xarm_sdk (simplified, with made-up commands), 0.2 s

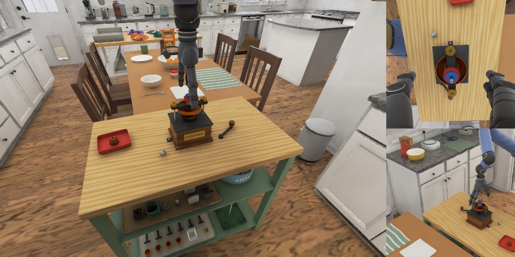R 760 -17 223, -1 0 -100, 98 18 -1, 152, tips 0 -91 177, 15 91 178, -15 90 178. Base. Head -3 38. Camera 142 -7 527, 79 -3 -62, -4 -100 0
arm.set_servo_cartesian([759.8, -17.2, 222.9, -179.4, 0.1, 100.4])
arm.set_gripper_position(850)
arm.move_thumb(0.0, -91.0, 176.9)
arm.move_index(15.2, 90.9, 178.4)
arm.move_middle(-15.2, 89.9, 177.8)
base.move(0.0, 0.0, 0.0)
head.move(-2.5, 37.8)

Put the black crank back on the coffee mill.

arm.set_servo_cartesian([761.8, -25.2, 225.1, -179.9, 0.2, 102.2])
arm.set_gripper_position(758)
arm.move_thumb(0.0, -79.1, 177.0)
arm.move_index(15.2, 78.2, 178.4)
arm.move_middle(-15.2, 76.8, 178.4)
head.move(-2.4, 37.9)
